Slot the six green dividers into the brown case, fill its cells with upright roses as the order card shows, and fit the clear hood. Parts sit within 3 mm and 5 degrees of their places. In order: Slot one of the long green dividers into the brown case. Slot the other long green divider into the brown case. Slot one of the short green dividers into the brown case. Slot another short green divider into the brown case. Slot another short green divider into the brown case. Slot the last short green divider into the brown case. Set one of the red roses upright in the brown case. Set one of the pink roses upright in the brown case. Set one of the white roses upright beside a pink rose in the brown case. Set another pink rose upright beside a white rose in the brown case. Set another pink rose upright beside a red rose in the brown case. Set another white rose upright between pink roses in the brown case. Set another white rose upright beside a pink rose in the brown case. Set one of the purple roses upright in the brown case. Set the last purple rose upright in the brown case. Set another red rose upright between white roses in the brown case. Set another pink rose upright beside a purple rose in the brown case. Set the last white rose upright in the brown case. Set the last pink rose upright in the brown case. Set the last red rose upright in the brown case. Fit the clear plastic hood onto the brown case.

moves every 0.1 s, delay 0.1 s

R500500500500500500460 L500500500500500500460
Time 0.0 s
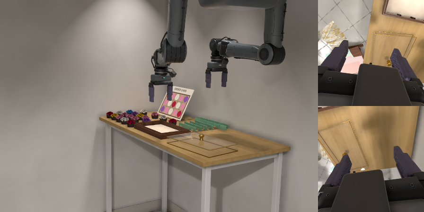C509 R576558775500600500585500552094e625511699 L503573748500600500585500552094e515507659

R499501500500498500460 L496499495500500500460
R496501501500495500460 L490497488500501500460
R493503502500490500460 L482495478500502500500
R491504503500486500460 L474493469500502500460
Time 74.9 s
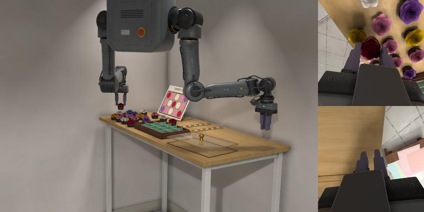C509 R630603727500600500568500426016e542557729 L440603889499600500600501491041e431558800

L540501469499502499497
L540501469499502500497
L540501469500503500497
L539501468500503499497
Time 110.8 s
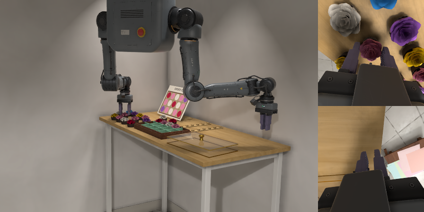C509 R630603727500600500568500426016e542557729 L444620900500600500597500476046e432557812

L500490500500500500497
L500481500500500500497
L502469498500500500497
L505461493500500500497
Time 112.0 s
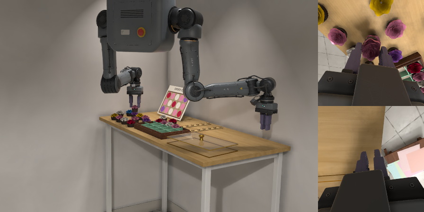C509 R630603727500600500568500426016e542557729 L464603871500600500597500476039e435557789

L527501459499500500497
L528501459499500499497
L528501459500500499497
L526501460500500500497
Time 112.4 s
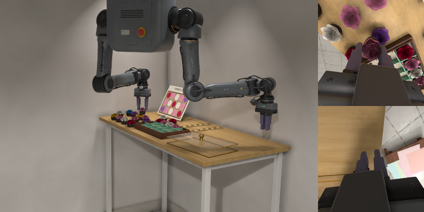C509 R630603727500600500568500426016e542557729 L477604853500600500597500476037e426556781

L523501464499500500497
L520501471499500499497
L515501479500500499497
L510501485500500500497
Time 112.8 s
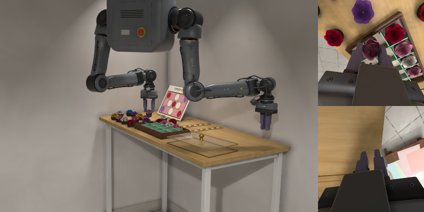C509 R631603727500600500568500426016e542557729 L486604838500600500597500476035e418555781

L507500491500500500497
L505500495499500500497
L502500497499500500497
L500500499500500500497
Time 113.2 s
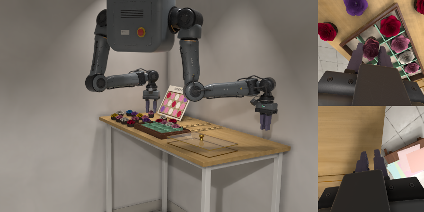C509 R631603727500600500568500426016e542557729 L489604834500600500597500477033e416555782

L499500500500500500497
L500500501500500499497
L501500500500500500497
L500500500500500500497
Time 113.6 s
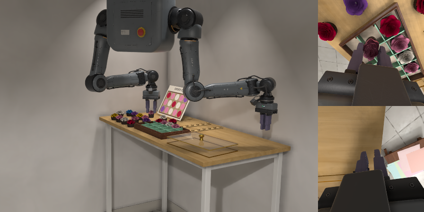C509 R630603727500600500568500426016e542557729 L489604834500600500597500477032e416555782

L500501501500500500497
L500508500500500500497
L500516500500500500497
L499523500500500500497
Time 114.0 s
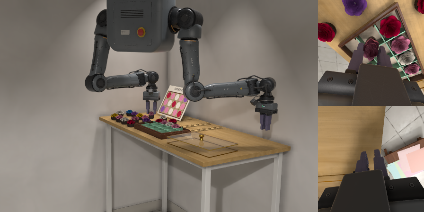C509 R630603727500600500568500426016e542557729 L489607834500600500597500476032e416555783

L500526500500500500497
L500523500500500500497
L500516501500500500497
L500508500500500500497
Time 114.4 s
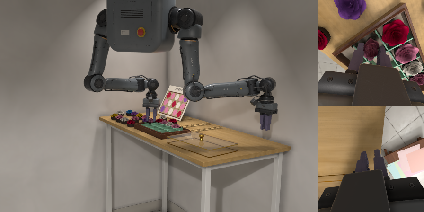C509 R630603727500600500568500426016e542557729 L489617834500600500597500477031e413555787

L500502499500500500497
hold
L500500500500500500497
L500500500500500500529
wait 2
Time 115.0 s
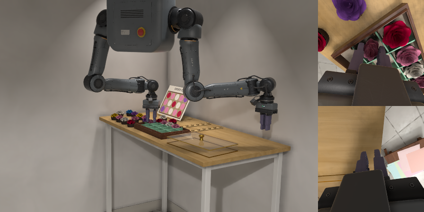C509 R630603727500600500568500426016e542557729 L489618834500600500597500477030e413555788

hold
hold
hold
hold
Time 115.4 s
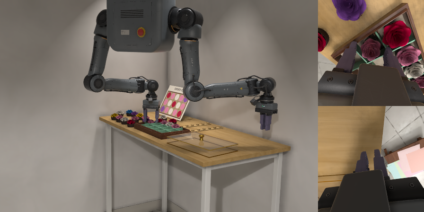C509 R630603727500600500568500426016e542557729 L489618834500600500597500477060e413555788

hold
L500498500
L500489500
L499481503
L491482515500499500500
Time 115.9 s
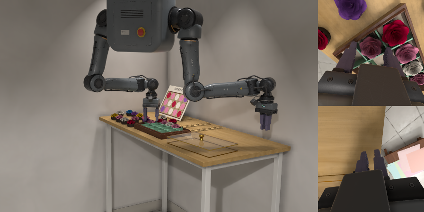C509 R630603727500600500568500426016e542557729 L489615834500600500597500476060e413555787

L481488529500498500500
L474494539500498500500
L471499544500497500500e523502495
L471501546500497500500e525503503
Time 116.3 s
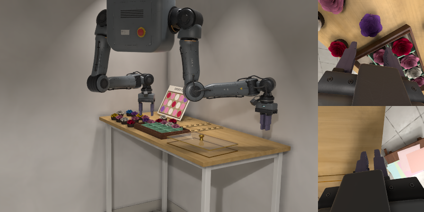C509 R630603727500600500568500426016e542557729 L480610848500600500598500479060e419555782

L471501546501497500500e522504511
L470501547501496500500
L470501547500497501500
L471501547500497501500
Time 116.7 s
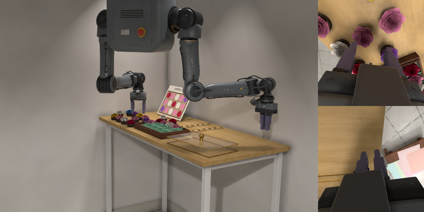C509 R630603727500600500568500426016e542557729 L466611868501600499599499485060e430557785

L470500547501497500500
L470500546501497500500
L470501546501496501500
L470501547501496501500
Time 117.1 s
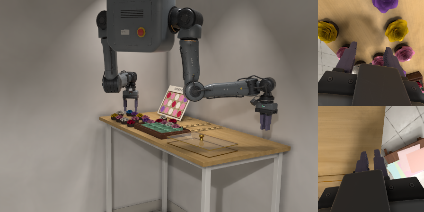C509 R630603727500600500568500426016e542557729 L453611888501600500599499489060e436558799

L470500546500497500500
L473500542500497500500
L477500536
L482500527501498501500
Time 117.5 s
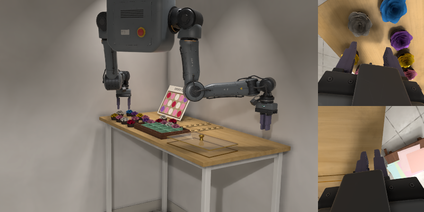C509 R630603727500600500568500426016e542557729 L440612908501600499600499494060e434556817

L488500519
L493501511500499500500
L496500506
L498500503
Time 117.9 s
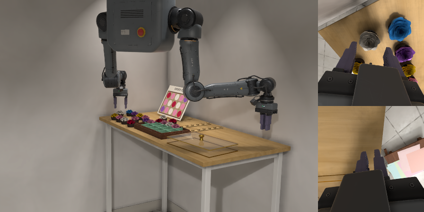C509 R630603727500600500568500426016e542557729 L435612916500600500600500496060e432554826

hold
hold
hold
hold
L499509500500500500497
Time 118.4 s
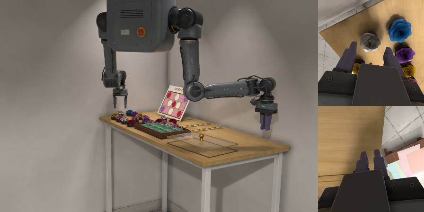C509 R630603727500600500568500426016e542557729 L435612916500600500600500496060e431554827

L498517500
L498519500
L499516500
L500509500
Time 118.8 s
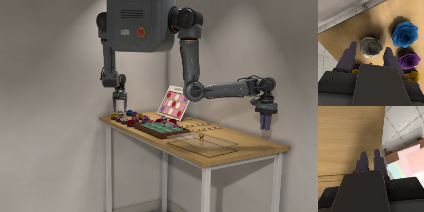C509 R630603727500600500568500426016e542557729 L434620916500600500600500496060e429554827

hold
L500500500500500500497
hold
L500500500500500500497
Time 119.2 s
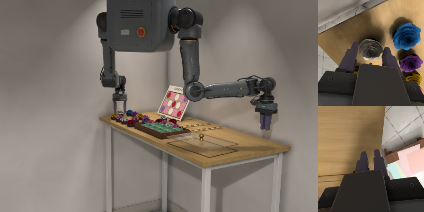C509 R630603727500600500568500426016e542557729 L434620916500600500600500496054e429554827

hold
L500500500500500500497
hold
L500499500500500500497
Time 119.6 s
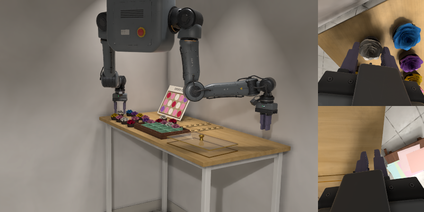C509 R630603727500600500568500426016e542557729 L434620916500600500600500496049e429554827

L500498500
L500490500500500500497
L501479499500500500497
L503466497500500500497
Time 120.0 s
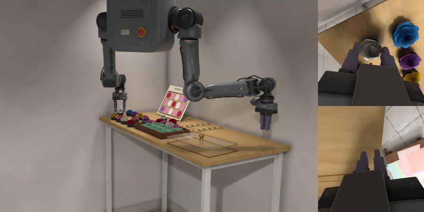C509 R630603727500600500568500426016e542557729 L434617916500600500600500496046e429554827

L507459491500501500497
L516471476500502500497
L524488462500502500497
L528498454499502500497
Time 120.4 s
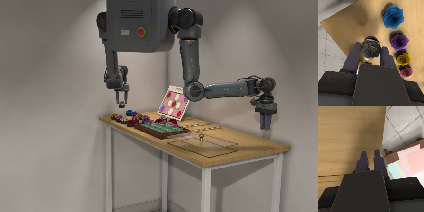C509 R630603727500600500568500426016e542557729 L439603909500600501600500494043e436555821

L530501454499503500497
L530501455500503500500e505503460
L529501455500503500497e502501461
L529502454499503500497e497499463
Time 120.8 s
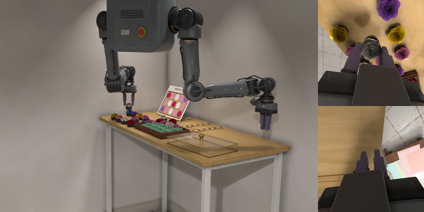C509 R630603727500600500568500426016e542558729 L453603888500600501599500490041e439558803

L529502454499503500497e493497465
L529501455500502500497e490497468
L529501455500502499497e486496471
L529501455499503499497e483496476
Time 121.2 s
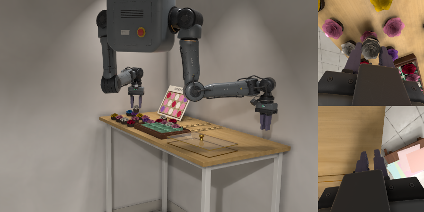C509 R630603727500600500568500426016e542557729 L466603868500600501599501486039e435557787

L529501456499503500497e480496482
L529501456500503500497e479496488
L529501455500503500497
L529502455499503500497
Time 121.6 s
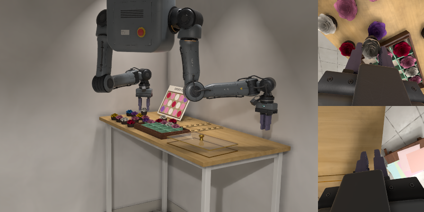C509 R630603727500600500568500426016e542557729 L481604845499600501598501481037e423555778

L529501456499503499497
L527501460500502499497
L523501466500502500497
L517501475499502500497
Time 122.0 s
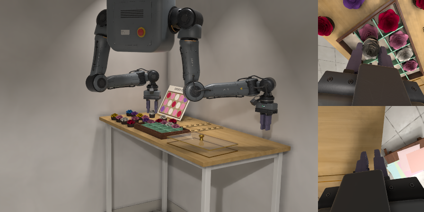C509 R630603727500600500568500426016e542557729 L493604827500600501597500477035e417555782

L512501483499501500497
L507501489500500500497
L504500494500500500497
L502500497500501500497
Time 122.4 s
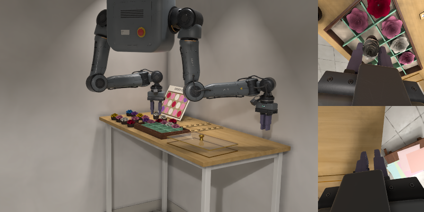C509 R630603727500600500568500426016e542557729 L496604822500600500597500477034e416555784

L501500499500500499497
L500500501500500499497
L499500501500500500497
L500500500500500500497
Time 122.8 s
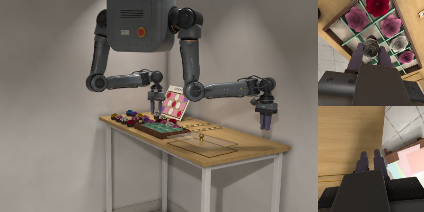C509 R630603727500600500568500426016e542557729 L497604821500600500597500476033e416555784

L500500500500500500497
L500502500500500500497
L500508499500500500497
L500516498500500500497
L500523498500500500497
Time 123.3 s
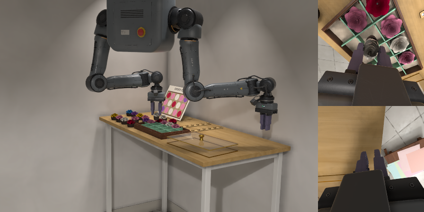C509 R630603727500600500568500426016e542557729 L497606821500600500597500476032e416555785

L499526500500500500497
L500523500500500500497
L500516500500500500497
L500508500500500500497
